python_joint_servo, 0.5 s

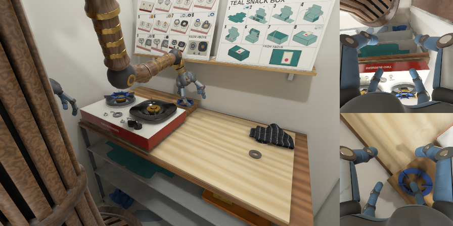R joints -22 20 48 84 -37 -84 -87, 642 -499 938, 2 -43 -90, 50 79 -36, 123, tips 0 -71 179, 71 0 179, 0 72 179, -72 0 179. L joints -2 -39 -13 140 -5 -93 -66, 268 139 983, 12 -8 -99, -22 97 -10, 120, tips 0 70 179, 69 0 179, 0 -69 179, -69 0 179. Torso joints 616. Base. Camera -374 -473 1362, 88 11 -47, 12 -99 -1
right.servo_j([-0.380, 0.345, 0.835, 1.463, -0.644, -1.471, -1.517])
right.gripper.move(0.123)
right.move_thumb(0.000, -0.071, 0.179)
right.move_index(0.071, 0.000, 0.179)
right.move_middle(0.000, 0.072, 0.179)
right.move_ring(-0.072, 0.000, 0.179)
left.servo_j([-0.038, -0.688, -0.222, 2.445, -0.091, -1.632, -1.159])
left.gripper.move(0.120)
left.move_thumb(0.000, 0.070, 0.179)
left.move_index(0.069, 0.000, 0.179)
left.move_middle(0.000, -0.069, 0.179)
left.move_ring(-0.069, 0.000, 0.179)
torso.move(0.616)
base.move(0.000, 0.000, 0.000)

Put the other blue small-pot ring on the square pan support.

right.servo_j([-0.370, 0.342, 0.832, 1.420, -0.643, -1.433, -1.497])
right.move_index(0.072, 0.000, 0.179)
right.move_middle(0.000, 0.071, 0.179)
left.move_middle(0.000, -0.070, 0.179)
left.move_ring(-0.070, 0.000, 0.179)
base.move(0.000, 0.000, 0.001)
